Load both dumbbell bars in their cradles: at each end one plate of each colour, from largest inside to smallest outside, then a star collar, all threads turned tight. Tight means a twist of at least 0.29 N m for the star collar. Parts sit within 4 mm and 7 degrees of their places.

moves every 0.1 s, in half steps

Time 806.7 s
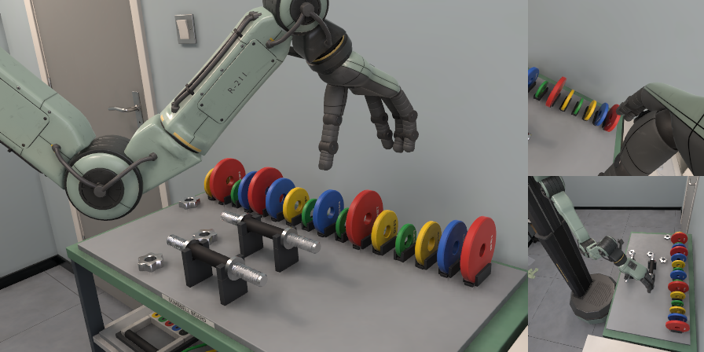C519 R533559446500600500584500555115t519487648i527625649m505626650r484626645e442554420

hold
R492502512
R478504529501500498500
R464508554502498496500
R450512573502496496500
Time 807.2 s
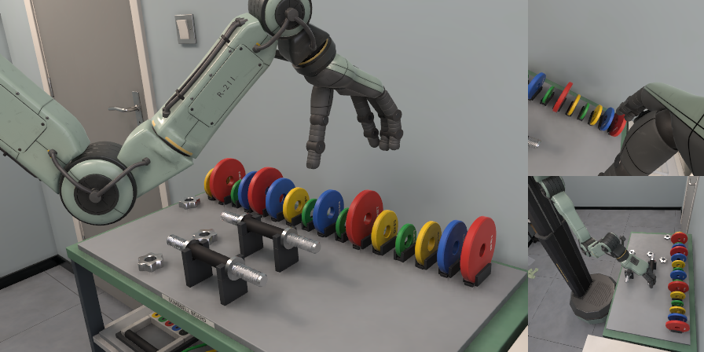C519 R529560453501600501583498555115t519487648i527625649m505626650r484626645e438557422

R443514583502496496500
R441514587504496497500
R441514587504496497500
R441516587504498497500
R441516587504498497500
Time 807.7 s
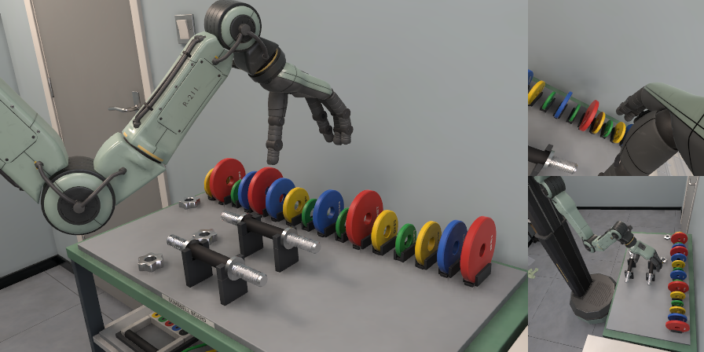C519 R511565479505600504582494557115t519487648i527625649m505626650r484626645e425564431

R441514587504496497500
R443514587504496496500
R441516587504496496500
R441514587502496496500
R441514587502496496500
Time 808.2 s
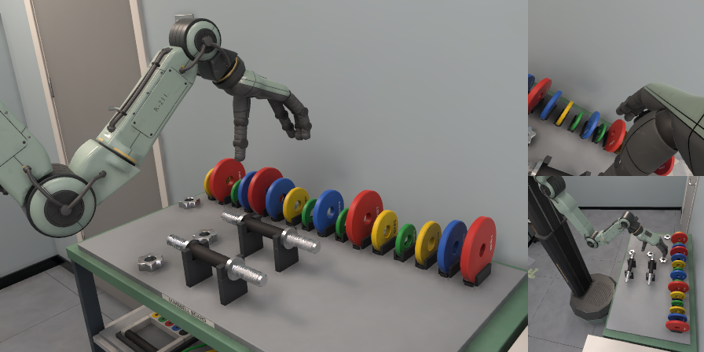C519 R494569503509599506579489560115t519487648i527625649m505626650r484626645e414568438

R444514584504496496500
R444516579
R453512566504498497500
R467506548
R482504527503498499500
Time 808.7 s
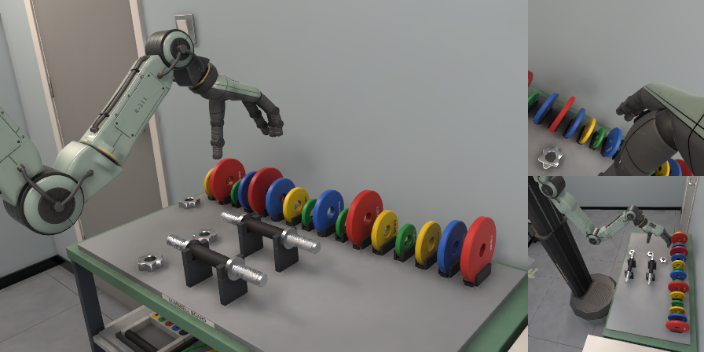C519 R482572521512599509578485561115t519487648i527625649m505626650r484626645e406569443

R495502511
hold
hold
B500500499
B500500493
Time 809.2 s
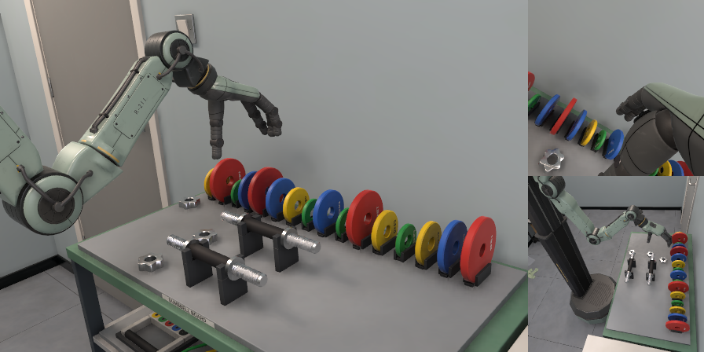C519 R482572522512599510578485561115t519487648i527625649m505626650r484626645e405569444

B500500481
R501500498 B500500468
R502500496 B500500458
B500500450
R501500498 B500500444
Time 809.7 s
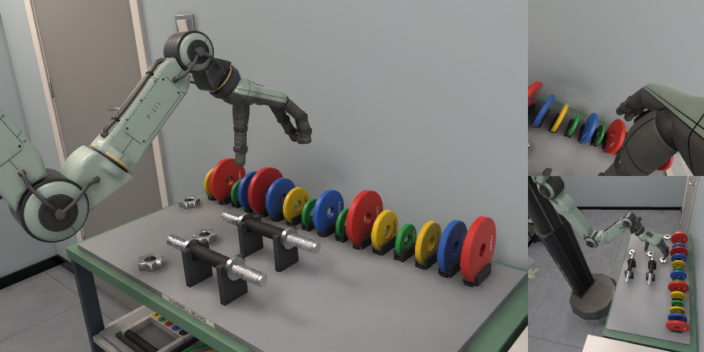C519 R498572502513599508586485549115t519487648i527625649m505626650r484626645e410569437

R501498498 B500500442
B500500443
B500500445
R500500500 B500500451
B500500460
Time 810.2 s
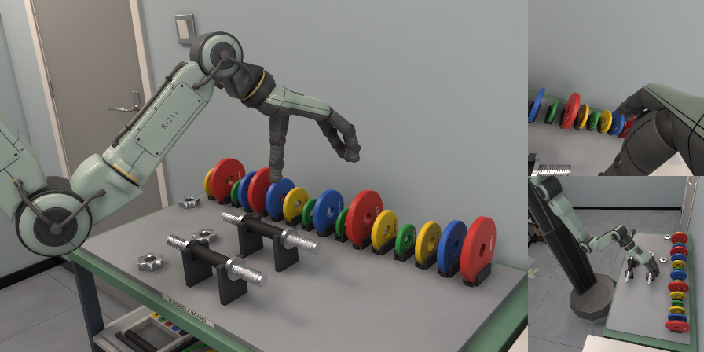C519 R516572471514599505594485531115t519487648i527625649m505626650r484626645e417569426

R499500502 B500500470
B500500482
R498500504 B502500494
B511500500
B524500502
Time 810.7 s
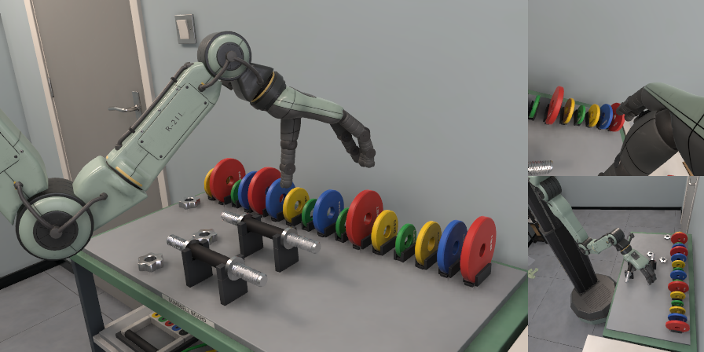C519 R521571465515599504595484526115t519487648i527625649m505626650r484626645e420569422

B534500502
B535500502
B526500501
B512500500
hold
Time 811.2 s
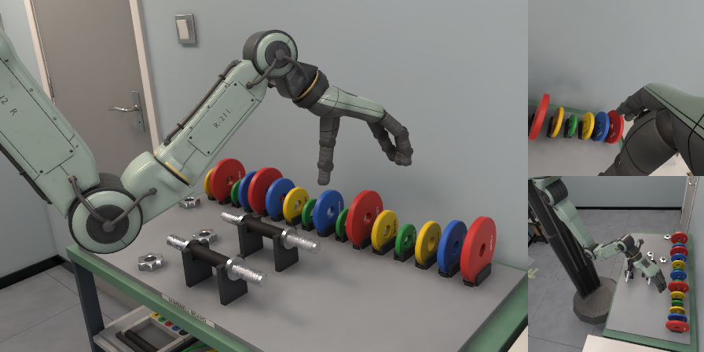C519 R536573468514599504595486527115t519487648i527625649m505626650r484626645e434569425

hold
hold
hold
hold
hold
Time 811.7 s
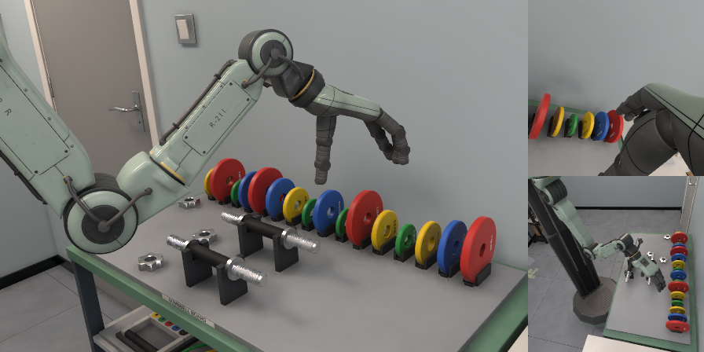C519 R535572468514599504595485526115t519487648i527625649m505626650r484626645e433569425

hold
hold
hold
hold
R502510501e500510500
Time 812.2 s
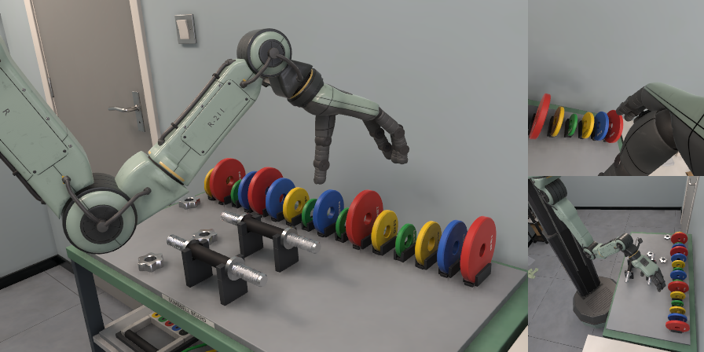C519 R535572468514599504595485526115t519487648i527625649m505626650r484626645e433569425

R498524499e500524500
R498538499e498538499
R500548500e496544498
R500552500e496544498
R500546500e498542499
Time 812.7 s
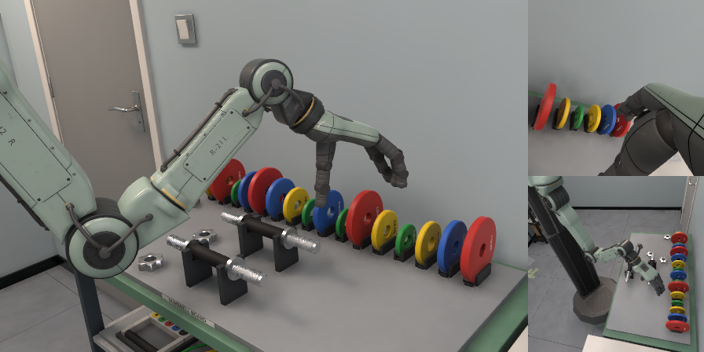C519 R534584467514599504595485526115t519487648i527625649m505626650r484626645e433579425

R500540500e500540500
R500538500e500540500
R500534500e502538501
R500522500e507534504
hold
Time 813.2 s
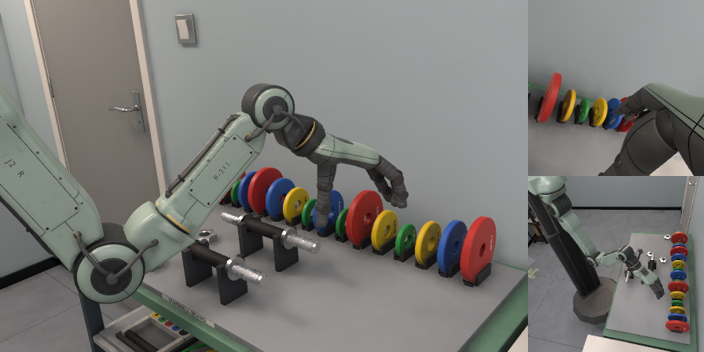C519 R534593467515599504595485526115t519487648i527625649m505626650r484626645e433590425

hold
hold
hold
hold
hold
Ri498500500m500485500r500494501
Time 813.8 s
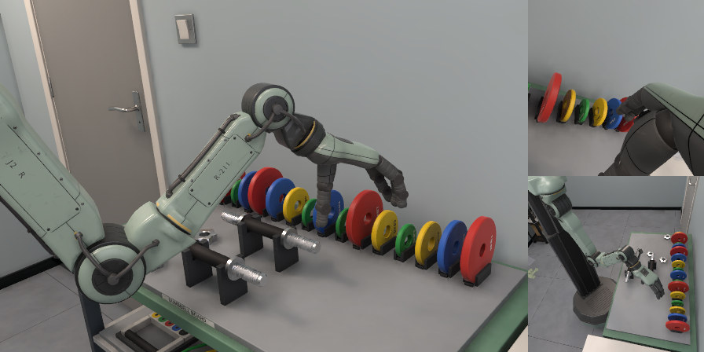C519 R534593468514599504595485526115t519487648i527625649m505625650r484626645e434590425

Ri495500500m500453488r500468498
Ri494500499m502434460r501430472
Ri494500499m503447443r503432442
Rm503475455r506462442
Rr503491467
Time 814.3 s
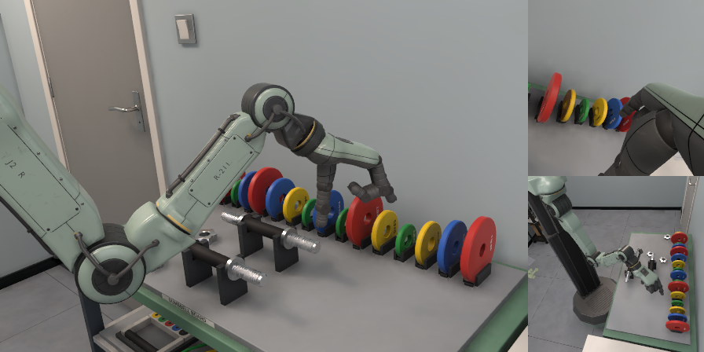C519 R534593467514599504595485526083t520487647i519625648m508553593r487549588e434590425

Rm500499494r500498490
Rr500500494
Rt500501500i500496501
R488502510500496500500t500504501i500490502
R470506525500492500500t500507501i500487502
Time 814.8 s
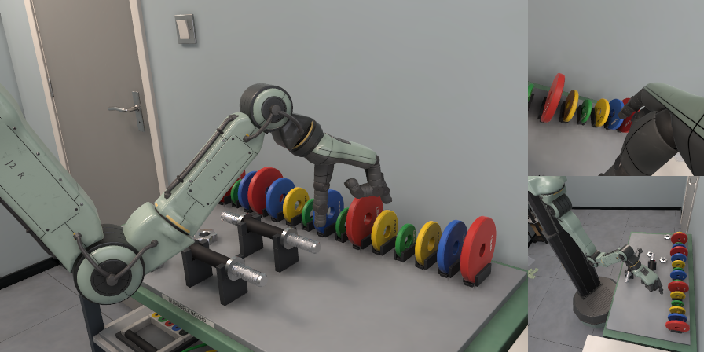C519 R533593468514599504595485528079t520489648i519620649m508552590r487549580e433590425

R450508542500486500500t500509501i500487501
R433510558499480502500t500510500i500489500
R425512565499478502500t499510500i500489500
R421514568499476502500t500511500i500490500
R419514567500476500500t500511500i500489500
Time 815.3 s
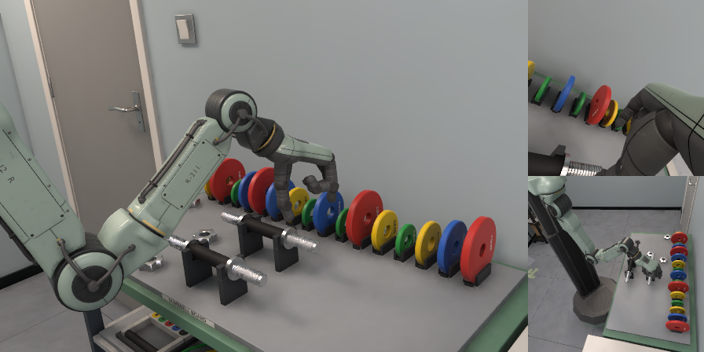C519 R513596486513599506587486547051t519506649i519599650m508552590r487549580e423593426

R419514567502476501500t500511500i500489500
R421514568501476503500t500511500i500489500
R421514568499476502500t500510500i501489500
R421514568499476502500t500510500i500494500
R421512568501476503500t500510500i500494500
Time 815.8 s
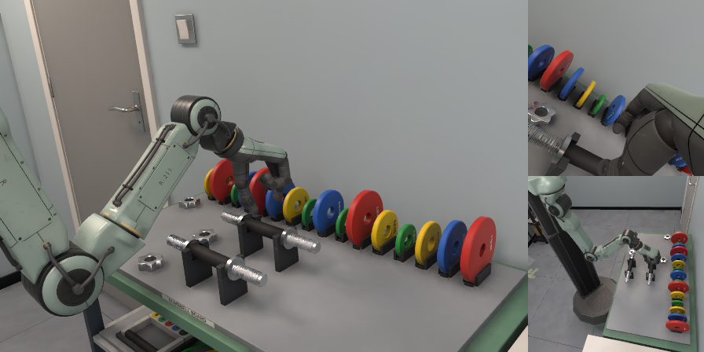C519 R490600505511599508575486565028t519522649i520585650m508552590r487549580e414595427

R421514568501476503500t500510500i500496500
R421514568501476503500t501504499i501493499m500500499
R421514568501476503500t500499500i500498500m500501500
R421514568501476503500t500501500m500501500
R422512566499478502500t500503500m500500501
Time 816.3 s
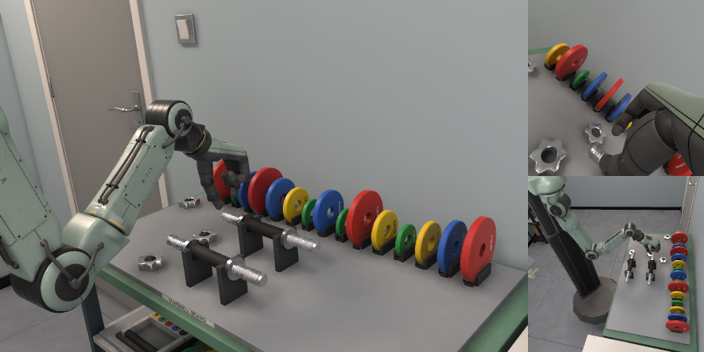C519 R468604523508599509558488580020t520528649i520581650m508553589r487549580e409596429

R426512563499478502500t500505499i500495499m500499500
R441514551502482501500t500502500i500501500
R461514534502488501500t500501500i500501500
R480510517
R495504506501498503500
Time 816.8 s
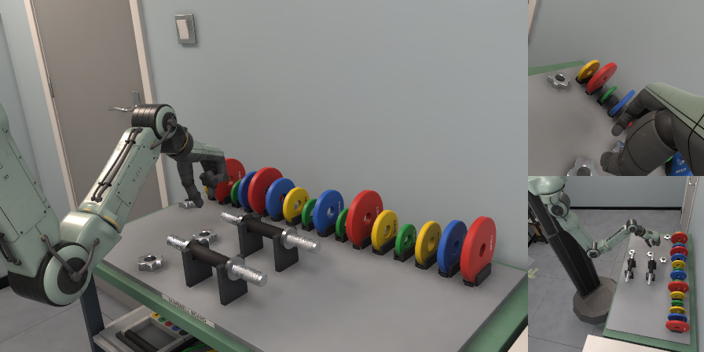C519 R456607533506599510549488587016t520531648i520580650m508552589r487549580e407595432

hold
hold
R501520498
R501542498501498498500
R501554498
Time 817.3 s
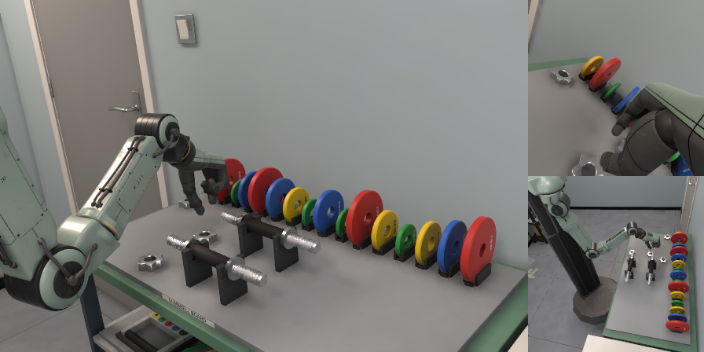C519 R456613533506599510548488587016t520531648i520580650m508552589r487549580e406596431

R501554498
R500546500
R498538499
R498530499
R499528502
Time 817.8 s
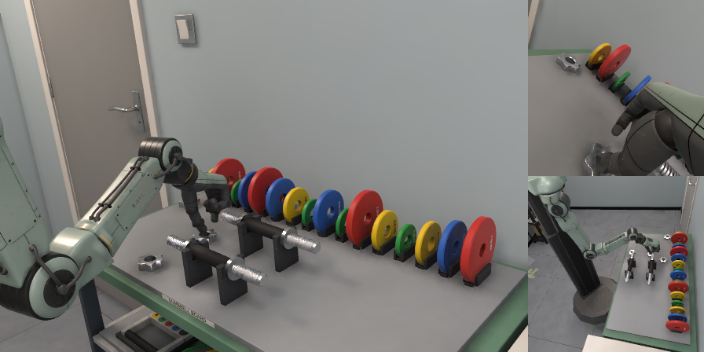C519 R456623533506599510548488587016t520531648i520580650m508552589r487549580e404597426

R491524509
R483514516
R476504521
R472496524
R481484515
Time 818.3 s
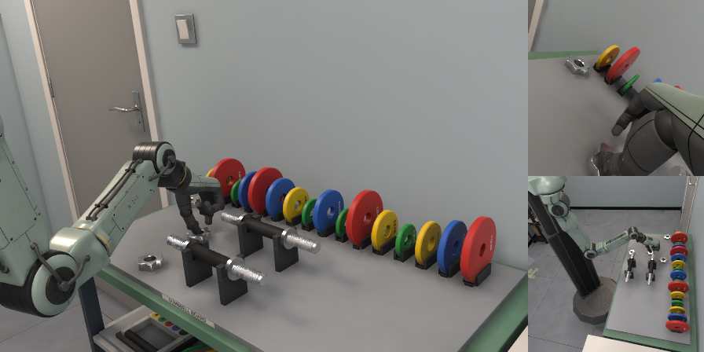C519 R451626538506599510548488587016t518531648i520580650m508552589r487549580e404597428

R496470504t503501501
R501456498
R504446497t500501500
R501440498
R499438502t499500500
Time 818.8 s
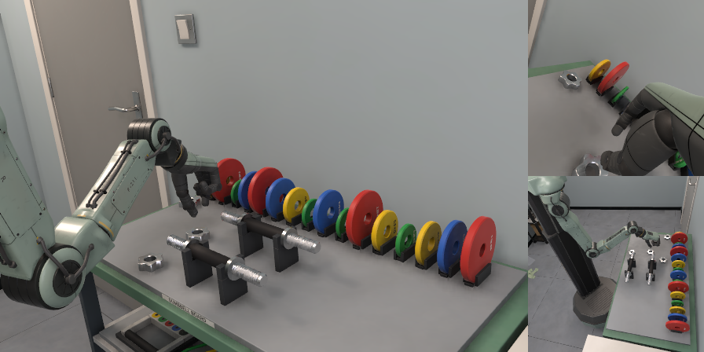C519 R451614538506599511548488587015t520532649i520580650m508552589r487549580e405596431

R499444502
R500458500
R501476498
hold
R500500500
hold
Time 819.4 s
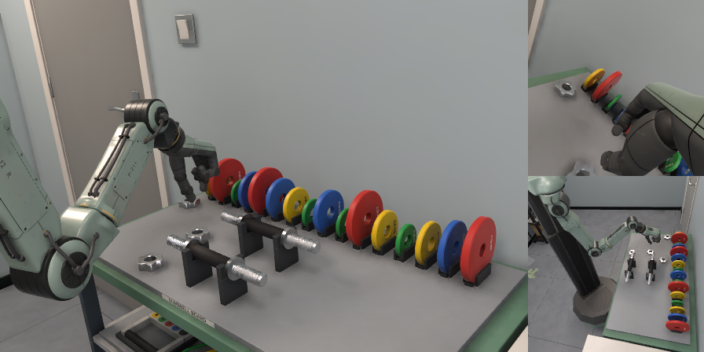C519 R451605538506599511548488587016t520532649i520580650m508552589r487549580e407595435

hold
Rt500495501i500507502m500500505
Rt499482502i501520502m499507526
Rt500467501i504531501m498533551
Rt500463498i508532498m497557551
Rt501473497i507522498m500562532
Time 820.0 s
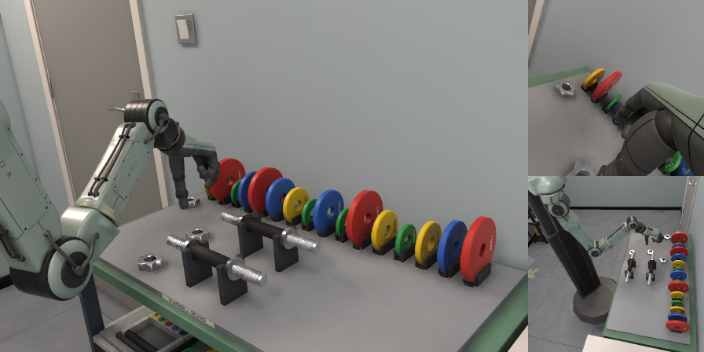C519 R451605538506599511548488587090t519495650i526616651m505594646r487549580e407595435

Ri506514497m504543509
Rm503521501
Ri502503499
R499500502t500501501i501496501m500498500
R502496510500494500500t500505501i501492501m500492500
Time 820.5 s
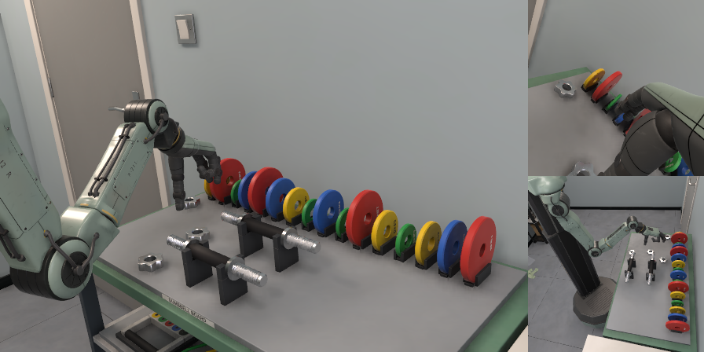C519 R451605538506599511548488587115t520488648i530624649m508624650r487549580e407595435

R506492519499484497500t500509501i500490501m500489500
R507488530499476493500t500511501i500490500m500489500
R507484539499470493500t500509501i500490500m500489500
R510482543497468492500t500507499i500490500m500489500
R510482543498468490500t500505499i500490500m500489500
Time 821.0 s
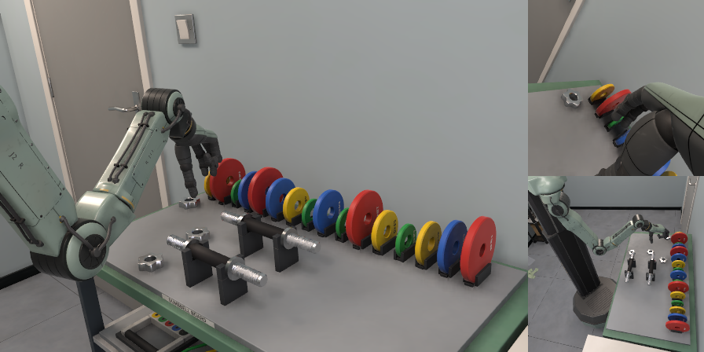C519 R453601547509599511525487596086t520501650i531607650m508607650r487549580e412591444

R510482543500466491500t500507499i500489500m500489500
R510482543500466491500t500509500i500489500m500489500
R510482543499466493500t500510500i500489500m500489500
R510482543497466492500t500510500i500490500m500489500
R510482543498468490500t500510500i500490500m500489500
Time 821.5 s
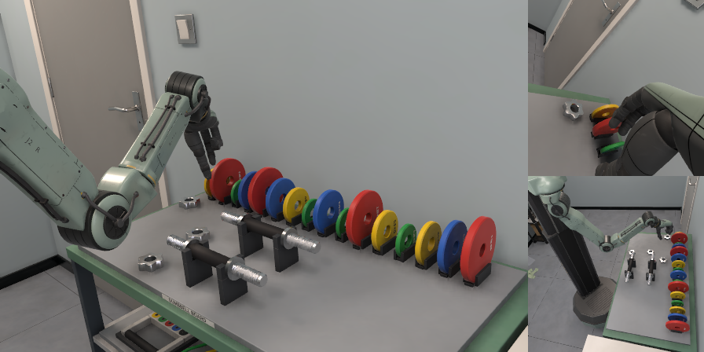C519 R456596560515598513488489599053t520516649i531589650m508587650r487549580e420584456

R508482542500468491500t500510500i500494500m500494500
R508482542499466493500t500510500i500494500m500495500
R510482543499466493500t500511500
R510482543498466490500t500504499i500495499m500496499
R510482543498466490500t501515497i499491498m500492497r500500497
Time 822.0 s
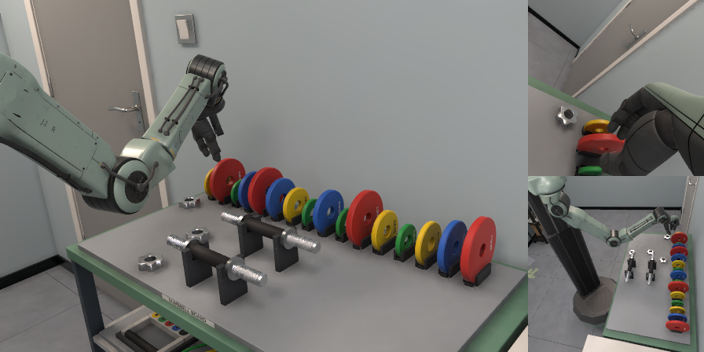C519 R458591573519597516456493590031t520529649i531580650m508580650r487549580e428574468

R510482543500468491500t499502500i500500499m500500499r499500500
R510482543499468493500t500505499i500499500m500499500r499500500
R509482540499468493500t499496501i501505501m500505501r500500502
R508484538499470493500
R506488528499478493500m500502501
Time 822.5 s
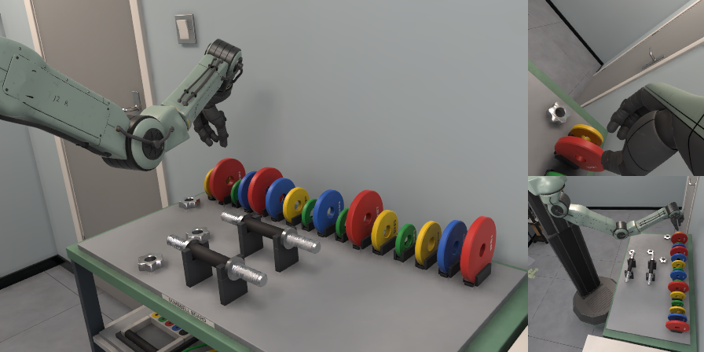C519 R461587584520596521431499573029t520532648i531580650m508581649r487549580e434558481

R504490518500486496500
R501494507501492498500
hold
hold
hold
R507516508
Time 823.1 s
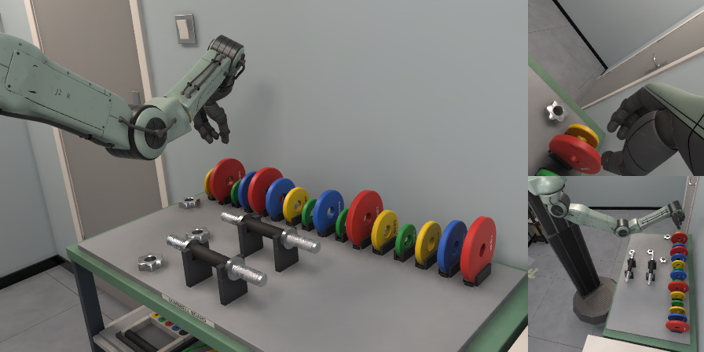C519 R461586586520595522428500569030t519532648i531581650m508581650r487549580e436554483

R515532514
R512546511
R506554505
R502560501
R500556500
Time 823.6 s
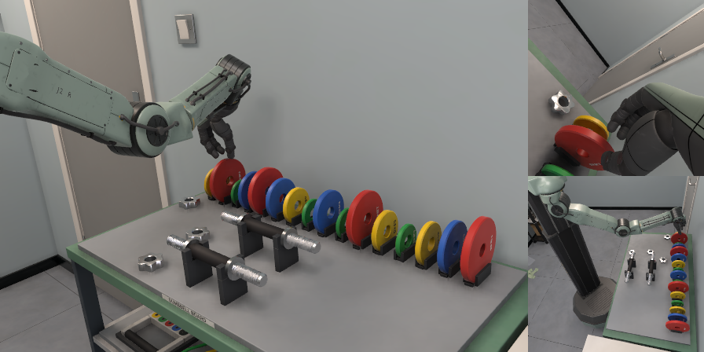C519 R464599588520596522428500569030t519532648i531581650m508581650r487549580e436553484

R500548500
R500538500
R500522500
hold
hold
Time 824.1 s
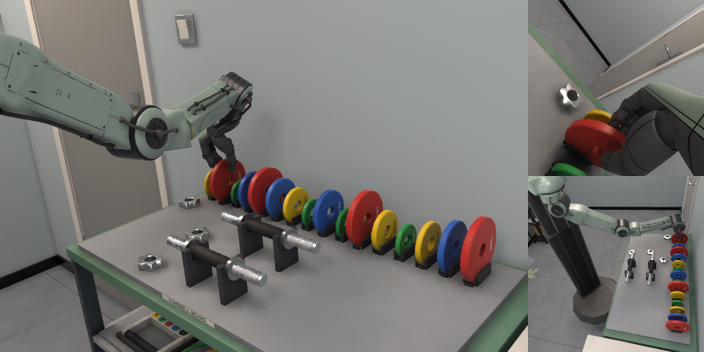C519 R464607588520595522428500569030t519532648i531581650m508581650r487549580e436554483

hold
hold
Rt500503500i500497500m500496500
Rt500505500i500495500m500495500
Rm500494500
Rt500504500i500495500m500494500
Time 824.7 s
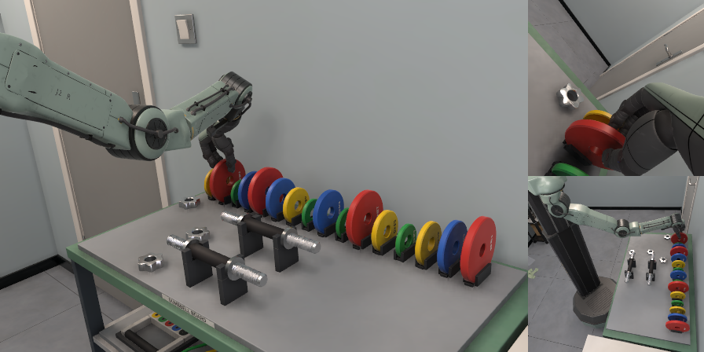C519 R464607588520595522428500569021t520536649i531577650m508576650r487549580e436554483

Rt500503500i500495500m500494500
Rt500503500i500495500m500494500
Rt500504500i500495500m500494499
Rt500504500i500495500m500500499
R501500498t500499500i500495500
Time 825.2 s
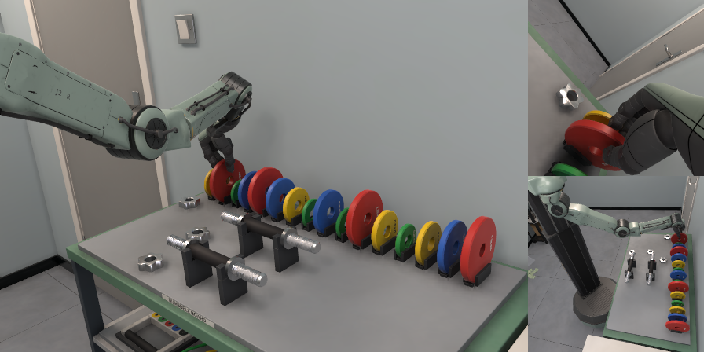C519 R464607588520595522428500569012t520539649i531570650m508570650r487549580e436554483

Rt501514495i498494497m499491496r500500498
Rt503529489i497487494m499483493r500500496
Rt505541481i496481491m499480490
Rr500500496
Rr500500497
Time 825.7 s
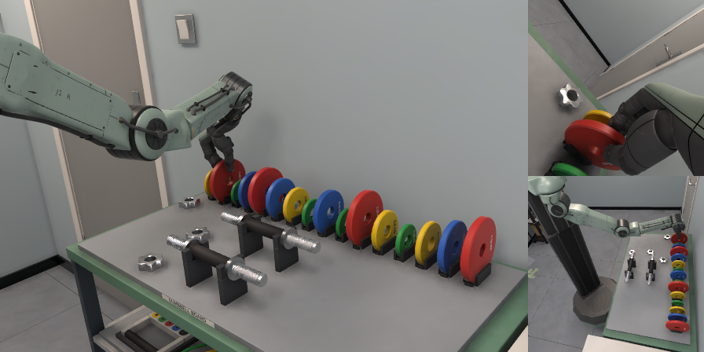C519 R464607588520595522428500569008t520541648i531569649m512568649r487549575e436554483

Rr500500497
Rm494481490r500501497
hold
Rm495480490r500501497
hold
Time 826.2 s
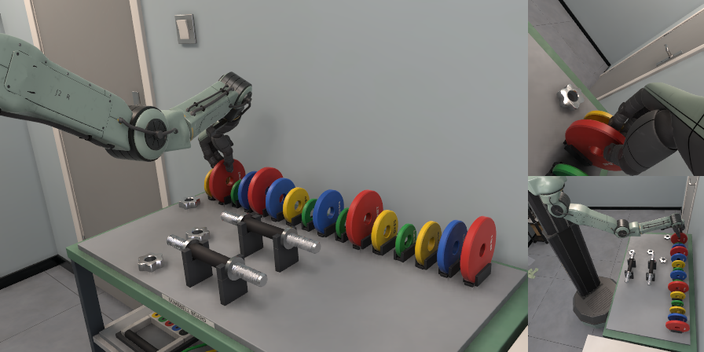C519 R463607588520595522428500569008t520541648i531569650m505569649r487550571e436554483

Rr500501497
hold
R502496501
R502494501t505538482r500501499
R500488500
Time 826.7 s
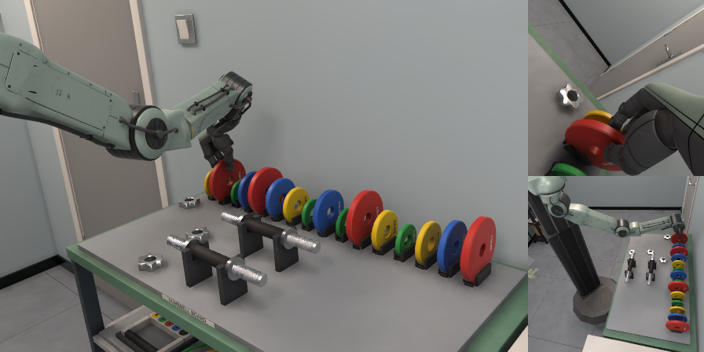C519 R464607588520595522428500569008t520541648i531569650m504568650r487551568e436554483

R501480498
R500474500
R500470500
R498472499
R497472496500502500500
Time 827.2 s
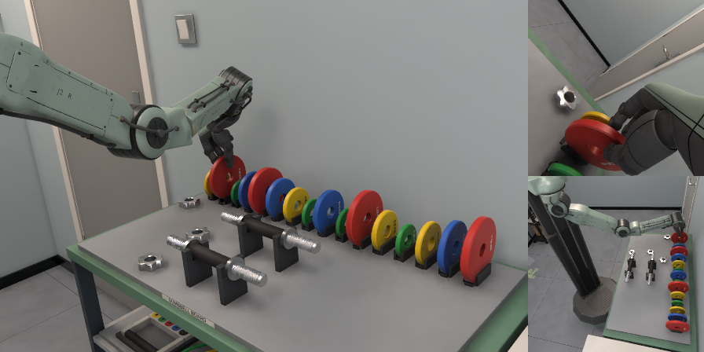C519 R464604588520596522428500569008t520541648i531569650m504568650r487552568e436554483

hold
Rt503538482
hold
R499480497
R499464497
R495446488m503480488
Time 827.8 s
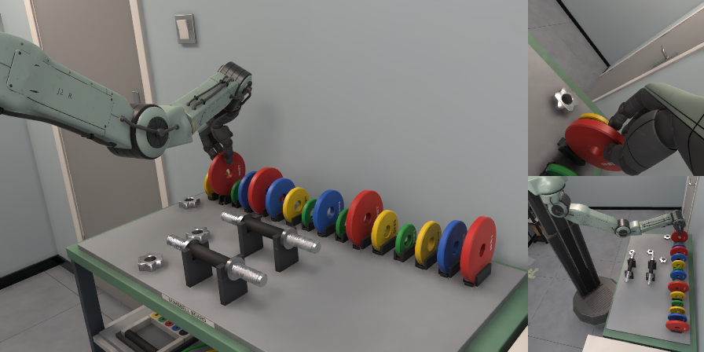C519 R464600589520596521428500569008t520541648i531569650m504568650r487552568e436554483

R485438472
R475448452
R470466436
R470480427t501538482i496480491m505481489
R473490415
